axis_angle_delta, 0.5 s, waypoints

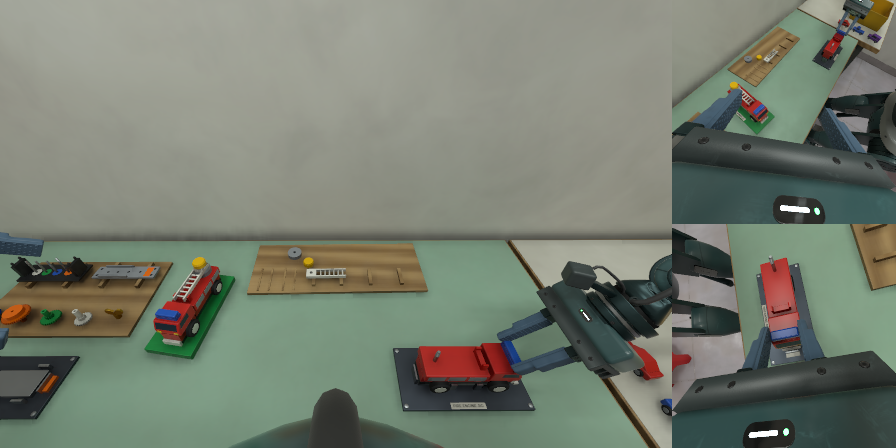R 307 -269 98, 0 63 -78, 100 0 0, 37. L 289 335 278, 38 -73 -57, -90 -42 -6, 110. Base. Head 0 40. Camera 114 0 509, 77 0 -64, 0 -100 0

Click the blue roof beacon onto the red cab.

right position: -0.2 0.2 -0.3; rotation: -0.97 -0.18 -0.18 0.3; gripper: 2.7
left position: 0.0 0.0 0.0
base: 0.0 0.0 0.0
head: 0.1 0.0
